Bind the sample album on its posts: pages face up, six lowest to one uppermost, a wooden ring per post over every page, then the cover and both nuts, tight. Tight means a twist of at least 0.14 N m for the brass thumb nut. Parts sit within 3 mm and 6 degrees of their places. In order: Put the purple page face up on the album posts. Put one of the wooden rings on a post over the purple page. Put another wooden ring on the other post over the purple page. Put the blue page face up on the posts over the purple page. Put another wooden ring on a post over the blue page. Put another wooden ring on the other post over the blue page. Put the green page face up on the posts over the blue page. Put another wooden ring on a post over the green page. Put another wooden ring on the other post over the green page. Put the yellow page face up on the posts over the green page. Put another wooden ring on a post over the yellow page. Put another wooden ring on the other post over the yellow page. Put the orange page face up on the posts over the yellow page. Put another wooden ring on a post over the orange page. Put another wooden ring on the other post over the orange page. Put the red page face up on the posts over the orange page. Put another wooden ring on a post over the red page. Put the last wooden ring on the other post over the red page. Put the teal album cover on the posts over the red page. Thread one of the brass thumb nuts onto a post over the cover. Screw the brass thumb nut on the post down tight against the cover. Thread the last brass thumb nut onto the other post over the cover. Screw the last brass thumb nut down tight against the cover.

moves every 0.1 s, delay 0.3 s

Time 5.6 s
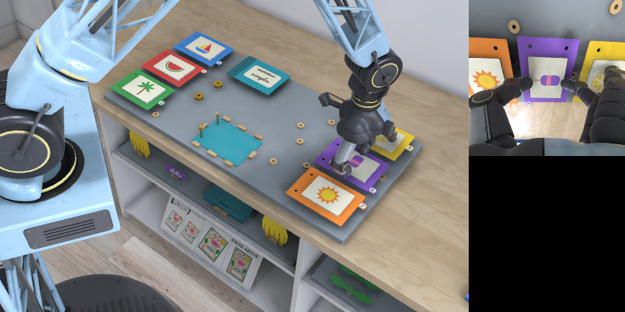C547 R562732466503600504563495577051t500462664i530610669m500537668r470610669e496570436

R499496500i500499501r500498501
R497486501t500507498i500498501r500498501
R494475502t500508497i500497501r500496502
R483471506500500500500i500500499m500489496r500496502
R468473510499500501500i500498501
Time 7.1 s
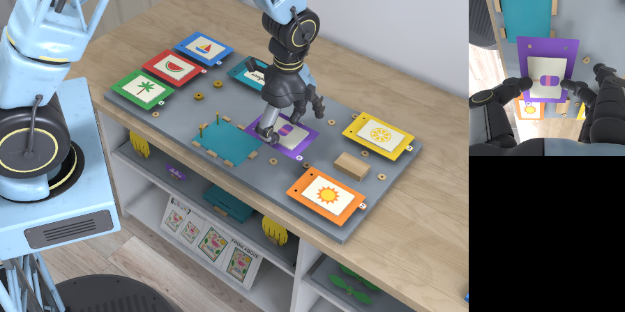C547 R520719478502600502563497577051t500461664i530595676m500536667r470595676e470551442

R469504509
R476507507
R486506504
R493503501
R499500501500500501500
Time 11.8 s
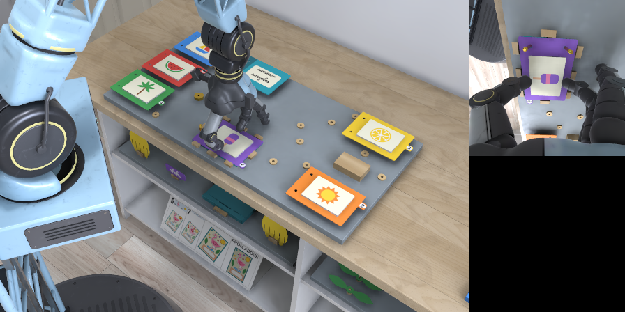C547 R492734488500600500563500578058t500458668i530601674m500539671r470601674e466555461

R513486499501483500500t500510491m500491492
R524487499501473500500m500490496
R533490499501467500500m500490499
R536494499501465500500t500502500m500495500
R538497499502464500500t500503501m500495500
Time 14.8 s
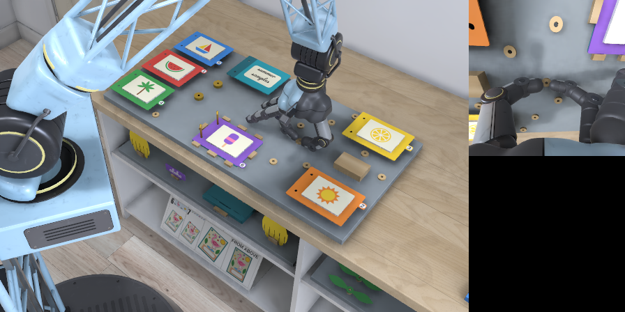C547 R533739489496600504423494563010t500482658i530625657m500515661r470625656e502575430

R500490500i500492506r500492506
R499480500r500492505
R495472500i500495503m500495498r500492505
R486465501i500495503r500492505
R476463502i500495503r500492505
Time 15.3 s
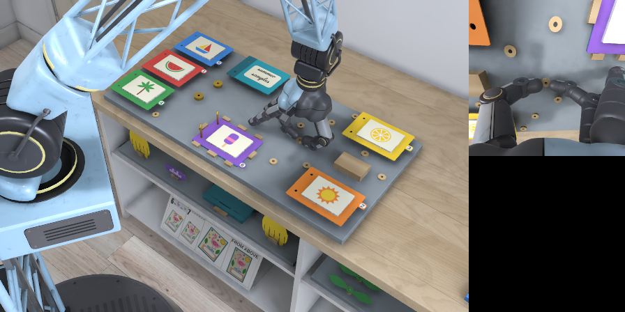C547 R533738489496600504423494563010t500481658i530615665m500514660r470615665e501574429

R463468503i500494504r500493504
R453478504
R446489504
R444495505
R444499505
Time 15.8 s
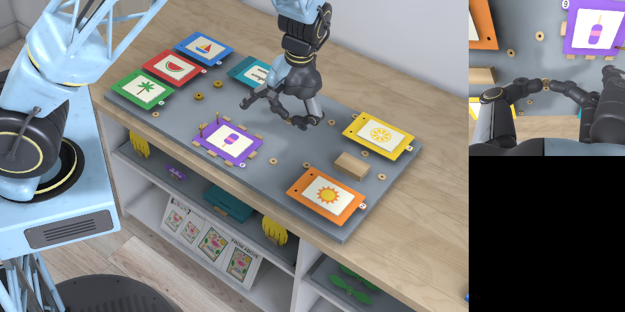C547 R524721489496600504423495563010t500481658i530607670m500514660r470603672e489561425

R445500504
R448501504
R453501504
R460503503
R467504502
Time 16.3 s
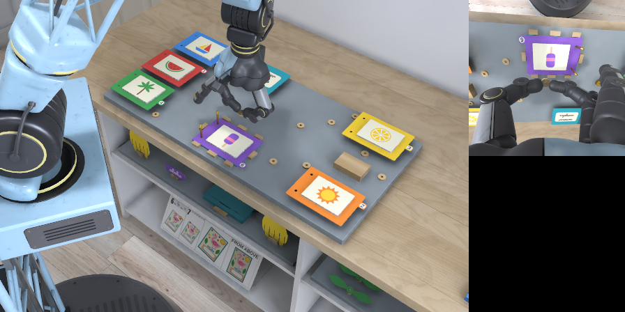C547 R496718491496600504423495563010t500481658i530604672m500514660r470601673e474551431

R478508502
R488510501
R495508500
hold
hold
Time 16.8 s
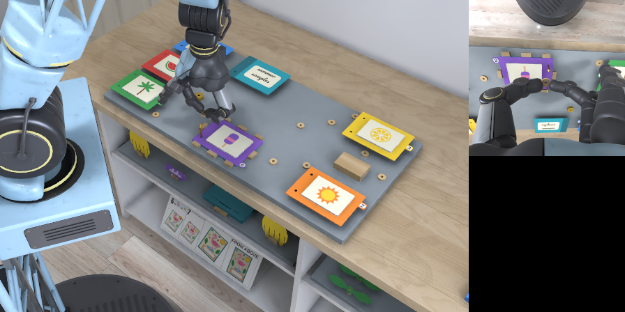C547 R477720492496600504423495563010t500481658i530604672m500514660r470601673e466548438

hold
R499503500
R497507499
R497510499
R499509499
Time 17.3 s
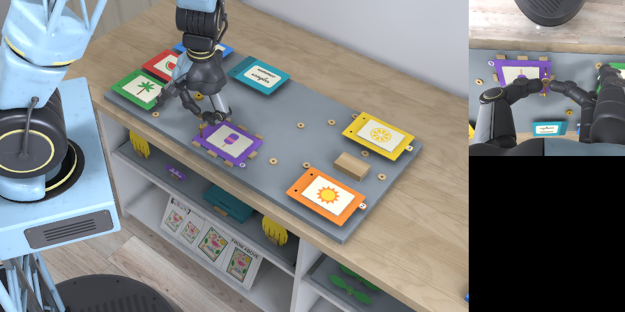C547 R475722492495600504423494563010t500481658i530604672m500514660r470601673e467549440

R500507500
R500506500
R500506500
R500506500
R500506500
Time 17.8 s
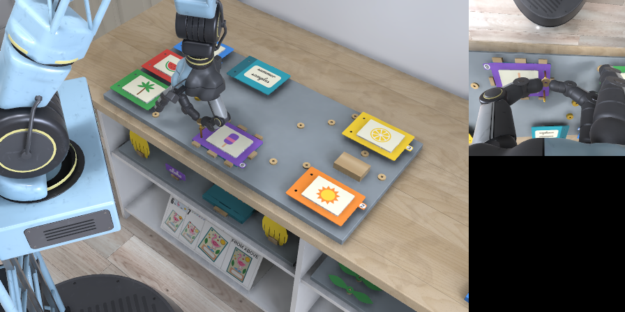C547 R474726492495600504423494563010t500481658i530604672m500514660r470601673e469551444

R500506500
hold
hold
hold
R500507500
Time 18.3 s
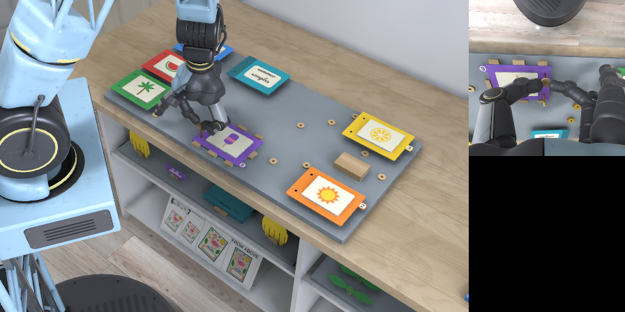C547 R474730492495600504423494563010t500481658i530604672m500514660r470601673e471553447

R500513500
R500516501
R500513500
R500509499
R500506500
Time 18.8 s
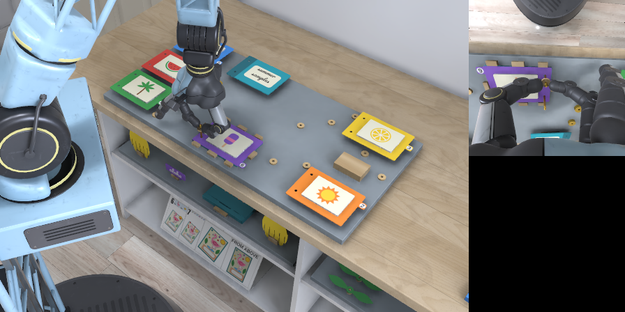C547 R474733492495600504423494563010t500481658i530604672m500514660r470601673e472555450

hold
hold
hold
Rm500496499
R500499500t500501500m500499500
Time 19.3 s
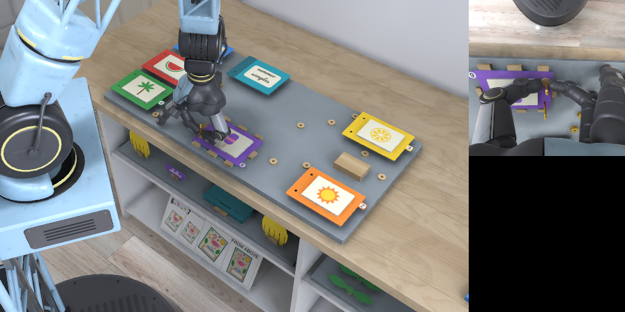C547 R475737492495600503423494563010t500481658i530604672m500514660r470601673e474557455

Rt500499500m500501500
hold
Rt500498500
Rt500496500i500508494m500505500r500510494
Ri500513491m500506500r500515491
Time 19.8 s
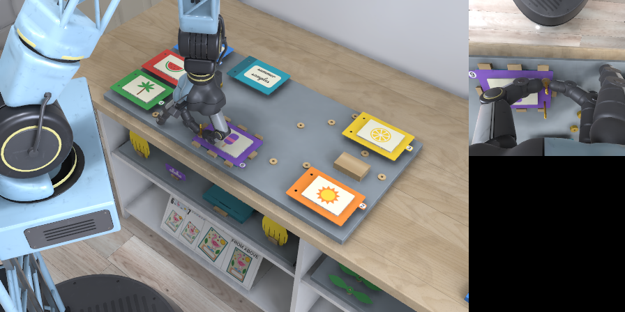C547 R475737492495600504423494563010t500481658i530604672m500514661r470601673e473557455

Rt500498500i500514490r500516490
Ri500513490r500513490
R499495500i500509493r500510492
R499488500i500506495
R501478499
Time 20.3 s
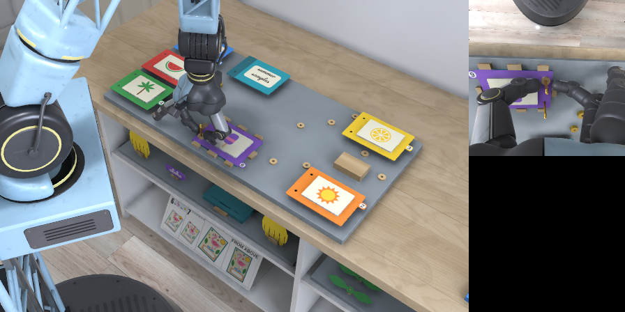C547 R475737492495600504423494563019t500477658i530617664m500520660r470616664e473557455

R504471499
R519474502500499500500i500503497r500501499
R538484506500497501500
R553494508500495501500
R558499509500495501500
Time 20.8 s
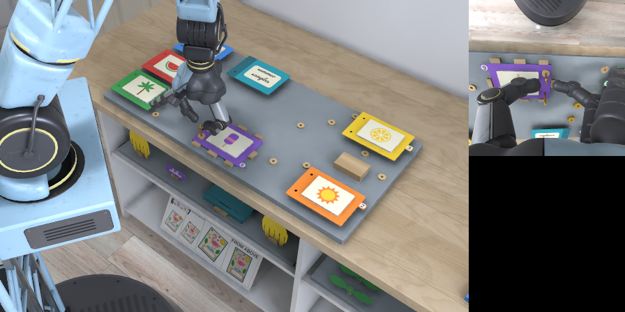C547 R475727492496600504422495563020t500477658i530621660m500521661r470624657e470552446

R557500509500495500500
R557500509500495500500
R557501509501495499500
R557502508501495499500
R554506508500495499500
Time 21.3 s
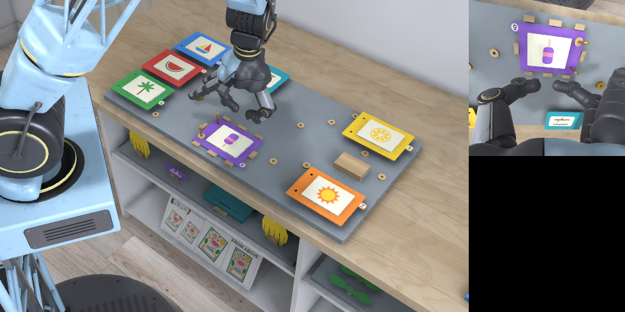C547 R502724497494600503417494556020t500477658i530622659m500521661r470625657e483558435

R550510508500495499500
R539517506500496499500
R527522504500497499500
R514523502500498499500
R505520501
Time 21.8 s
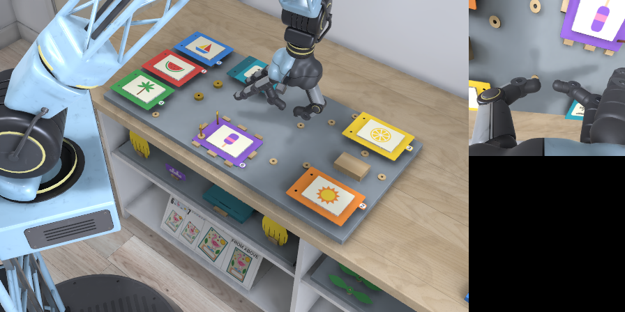C547 R529727502494600503413493548020t500477658i530622659m500521661r470625657e498570431

R500513500
hold
hold
hold
R500502500
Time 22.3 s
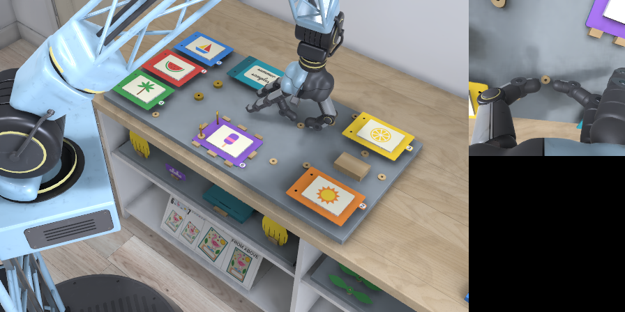C547 R535737502494600503412494546020t500477658i530622659m500521660r470625657e505579433

R500505500t500502500i500502498m500498500
R500506500t500505500m500494500
R500505500t500505500
R500504500t500504500i500503497m500494500
Rt500504500m500494500
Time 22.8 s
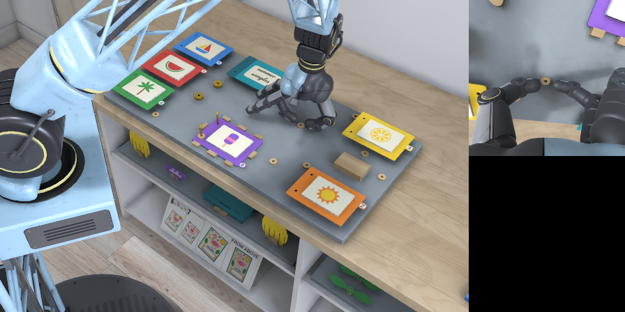C547 R535738502495600503412494546019t500478658i530622660m500520660r470625657e505579434

Rt500500499m500498500
Ri500503497m500496498r500498502
Rt500501498i500499501m500494496r500493506
Ri500496504
Rt500503499i500494505r500492506
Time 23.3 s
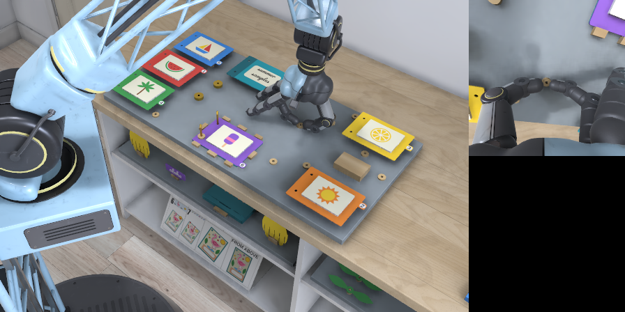C547 R535739503495600503412494546010t500481658i530621660m500515661r470625657e506580435

R500495500i500494505r500492506
R499489500i500494504r500492506
R498479500500501500500i500496503r500492505
R494471500500502500500t500504498i500497502r500492505
R484463501500504500500i500496502r500492505
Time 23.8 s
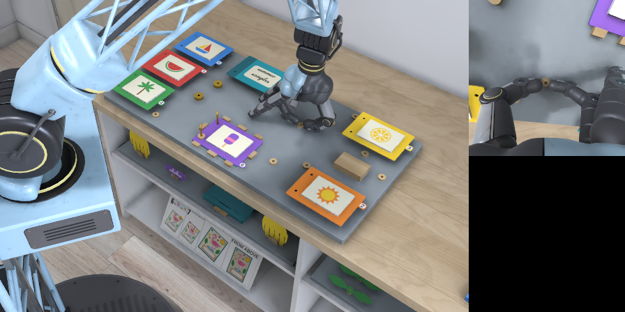C547 R535738503495600503412494546010t500481658i530614666m500514660r470614665e506580434

R472462502500505501500i500499501r500492504
R459469503500505501500i500498501r500494503
R450480503500506501500i500497502
R443490504500506500500i500500499
R442496504500505500500
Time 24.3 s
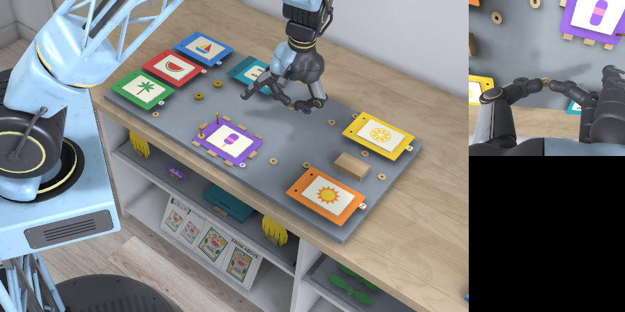C547 R526722503495600503414494551010t500481658i530610669m500514660r470602673e496569431

R445500504500505501500
R450502503500505501500
R457503503500504501500
R464504502500503501500
R477508501500502501500
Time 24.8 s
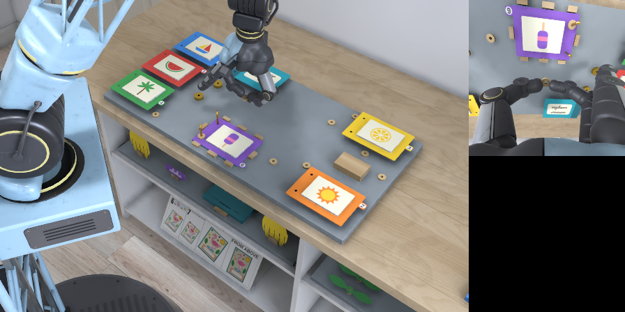C547 R498718504496600504420494560010t500481658i530604673m500514660r470600673e480556436

R487510501
R494508501500501501500
hold
hold
hold
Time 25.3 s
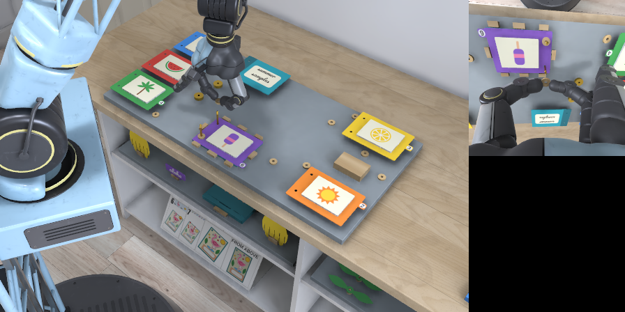C547 R485722505495600504423494563010t500481658i530605672m500514660r470600673e474554443

R499503498
R497506496
R498509496
R499509499
R500508500
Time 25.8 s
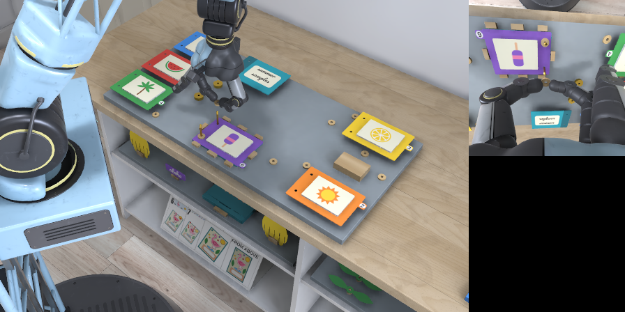C547 R484723505495600504423493563010t500481658i530605672m500514660r470600673e475554443

R500507500
R500506499
R500506500
R500505500
R500505500
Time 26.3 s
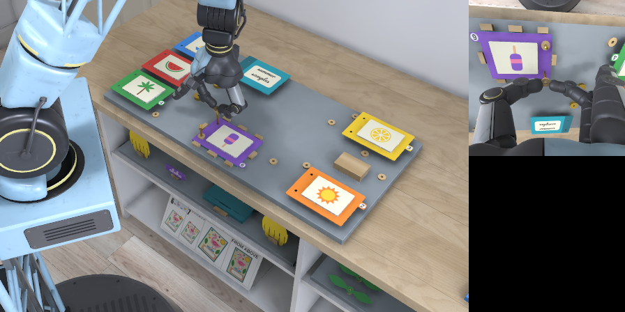C547 R484727504495600504423493563010t500481658i530605672m500514660r470600673e477556446

R500504499
hold
hold
hold
R500506500
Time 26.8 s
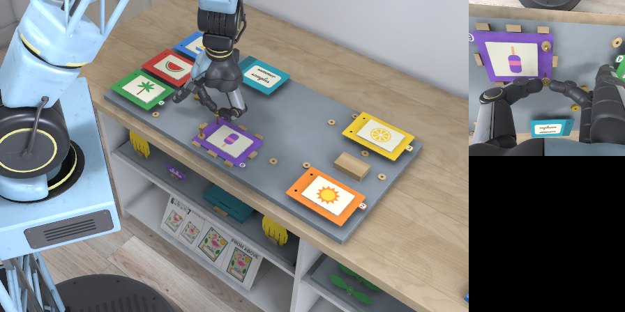C547 R484730504495600504423493563010t500481658i530605672m500514660r470600673e478558448

R500513500
R500516501
R500513500
R499509500
R500506499
R501503500
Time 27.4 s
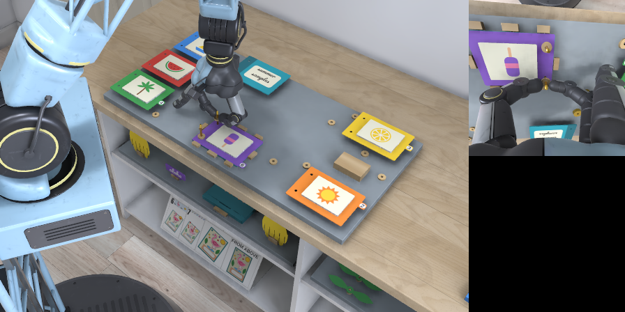C547 R484735504495600504423493563010t500481658i530605672m500514660r470600673e480560451

R501502500499500499500
hold
hold
R501500500t500503498i500505497m500497499r500497502
Rt500501500i500502499m500499500r500499501
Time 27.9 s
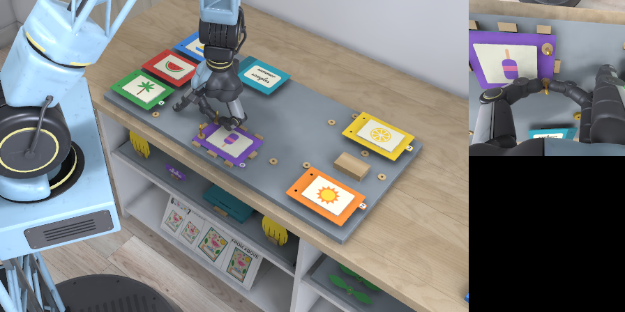C547 R484737504494600505422493563010t500481658i530605672m500514660r470604672e481562453

Rt500499500i500499500m500501500r500499500
R500500501i500498501r500499500
Rt500498500m500501500
R500499500t500498500i500497502m500502500
Rt500496500i500500501m500504500r500501499
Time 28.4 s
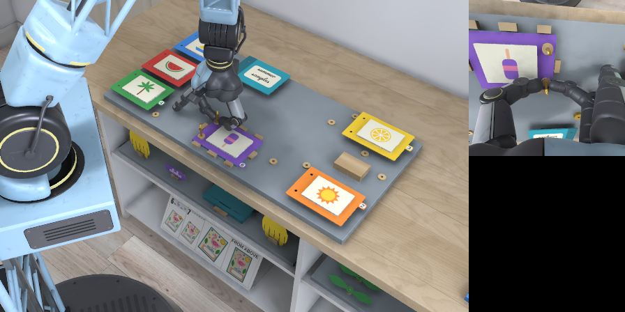C547 R484737504495600505422493563010t500481658i530605672m500514660r470604671e481562453

R500494500i500501500m500505500r500502499
R500487500t500501500i500504498m500501500
R500477500500501500500t500499500i500507495m500504500r500506497
R500472502500503500500t500496500i500513491m500506500r500510494
R498475518500513500500t500491500i500510492m500510500r500511492
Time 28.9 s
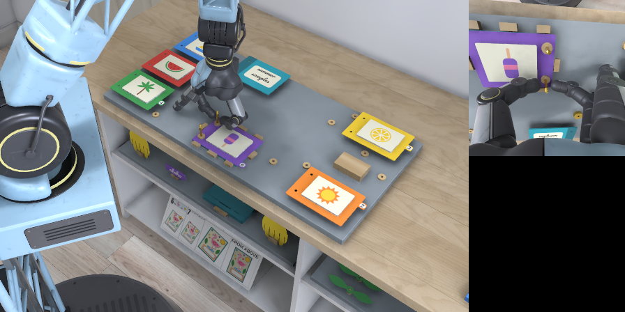C547 R484735504495600504423494563018t500477658i530604673m500518660r470606670e480561453

R496484537500524500500t500489501m500511499r500512491
R494493550499530500500t500488501i500512491m500512500r500509493
R494497552499531500500t500488506i500512490m500512506
R494499551500532500500t500488510i500510492m500511510r500503497
R494500552501532500500t500492509m500507509
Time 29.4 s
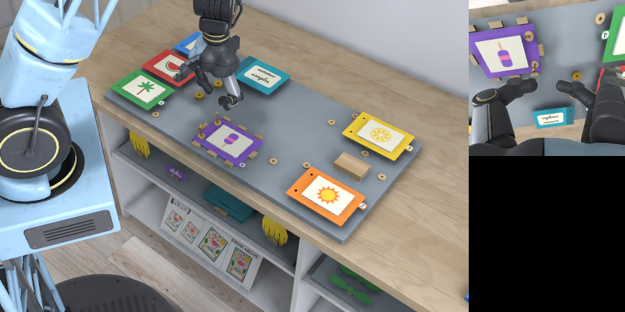C547 R483724514497600505439494579036t500469658i530612668m500529660r470620661e473555451

R494500553501532500500i500505496m500503505
R493499554500532499500r500501499
R493499554500533499500t500497502
R493499554501533499500t500499500i500503497
R494501550501531499500t500501498
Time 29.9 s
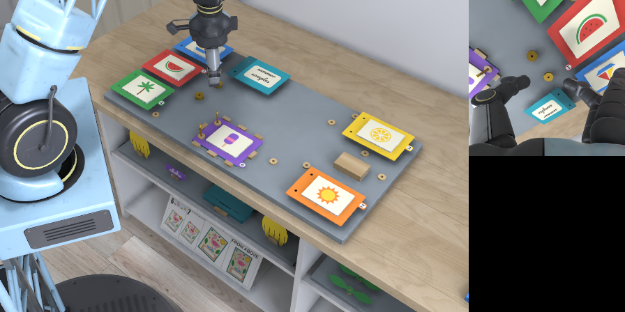C547 R479724541499600506493494600062t500456669i530622659m500542670r470624657e464559470

R494501547501529499500t500502498
R494503541500525500500
R496503535501521500500
R498507524501515499500
R498509513501509499500
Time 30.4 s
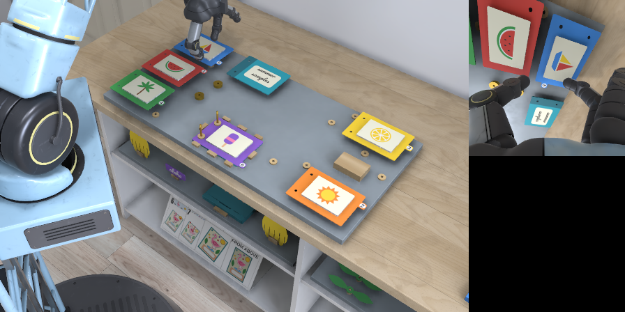C547 R475724567502600505547495588062t500456669i530623659m500541671r470624657e452566490

R498509505500504500500
hold
hold
hold
hold
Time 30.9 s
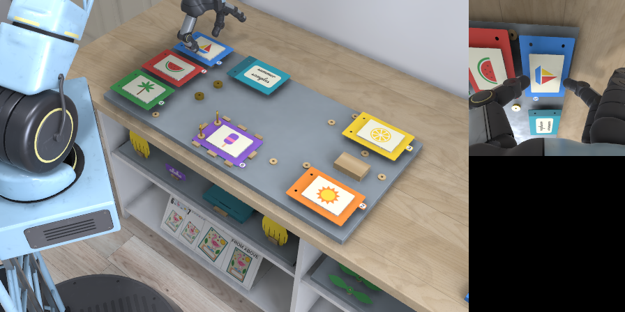C547 R474728576503600504564495577062t500456669i530622659m500541671r470624657e448572499

R499504500
R498507500
R498510500
R500509500t500502497i500502498m500498497
R500507500t500502500m500498500
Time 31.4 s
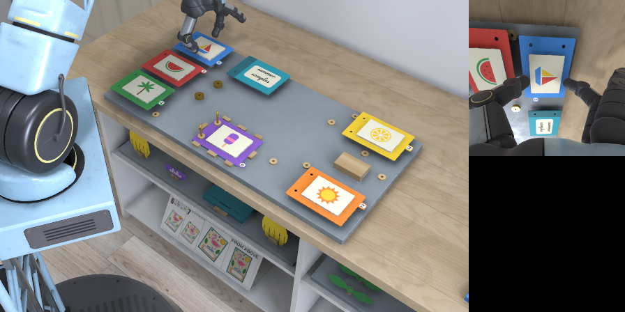C547 R474729575503600504563495577062t500456669i530622659m500541671r470624657e448572499

R500505500t500504500i500500499m500493499r500498502
R500505500t500508499i500497502m500488498r500496504
R500507500t500510498i500494505m500485496r500492506
Rt500506499i500495504m500492498r500492506
R500507499t500503499m500494498r500492506
